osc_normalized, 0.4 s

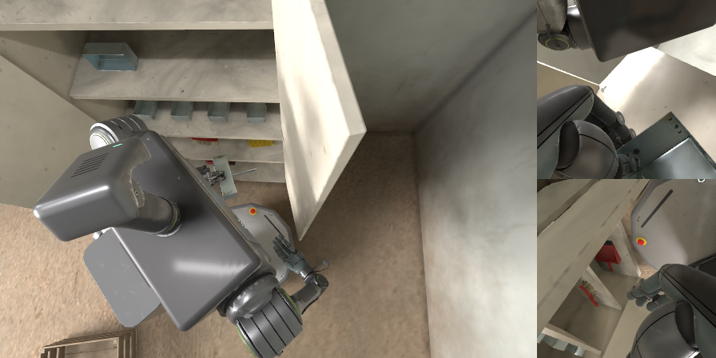R 199 -128 668, 1 93 36, -5 36 -93, 114, tips 18 -13 147, 25 124 148, 5 125 149, -15 125 145, -33 123 122. L 177 197 975, 92 -39 6, 10 7 -99, 0, tips 18 -48 147, 28 -63 149, 7 -63 148, -12 -51 66, -26 -50 60. Camera 182 -205 1994, 12 25 -96, 75 -65 -8

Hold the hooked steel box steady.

[-0.126, 0.280, -0.042, 0.040, 0.097, -0.075, -1.00, 0.000, 0.000, 0.000, 0.000, 0.000, 0.000, 0.000, 0.000, 0.000, 0.000, 0.000, 0.000, 0.000, 0.000, 0.000, 0.045, -0.304, -0.479, 0.032, 0.068, -0.320, 1.00, 0.000, 0.000, 0.000, 0.000, 0.000, 0.000, 0.000, 0.000, 0.000, 0.000, 0.000, 0.000, 0.000, 0.000, 0.000]
